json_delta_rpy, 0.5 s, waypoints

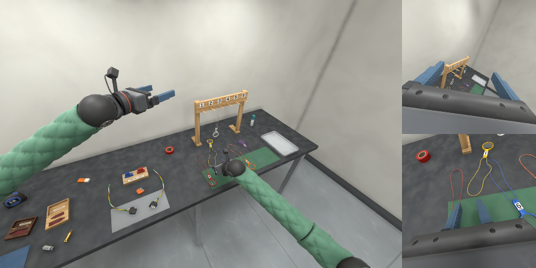R 779 5 64, 60 42 -68, 58 -81 0, 34. L 663 230 567, 86 -51 -7, -50 -86 11, 110. Camera 147 15 807, 77 10 -63, 13 -99 0

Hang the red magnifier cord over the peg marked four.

{"right": {"position": {"x": -60.9, "y": 20.5, "z": -19.2}, "rotation": {"roll": -2.4, "pitch": 3.4, "yaw": -1.1}}, "left": {"position": {"x": 0.1, "y": 0.0, "z": -0.2}, "rotation": {"roll": 0.1, "pitch": 0.0, "yaw": 0.0}}}
